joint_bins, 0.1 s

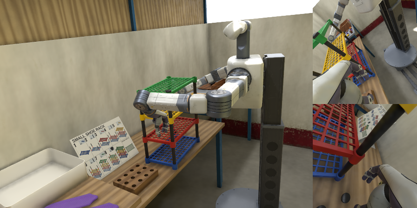R joints 58 58 -79 83 95 -38 -32, 577 -299 141, 0 0 -100, 68 73 0, 61, tips 15 9 124, 24 84 125, 6 84 125, -10 40 65, -21 39 59. L joints 89 82 -87 87 127 -96 -95, 420 449 361, 0 0 -100, 22 97 0, 34, tips 15 -22 124, 24 -71 125, 6 -71 125, -10 -41 66, -21 -39 59. Torso joints 707. Base. Camera 50 1474 848, 33 -89 -30, -94 -32 -10

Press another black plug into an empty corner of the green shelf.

121 122 129 118 130 134 121 161 128 128 128 128 128 128 128 128 128 128 128 128 128 128 128 128 128 128 128 128 128 128 91 128 128 128 128 128 128 128 128 128 128 128 128 128 128 128 128 128 128 128
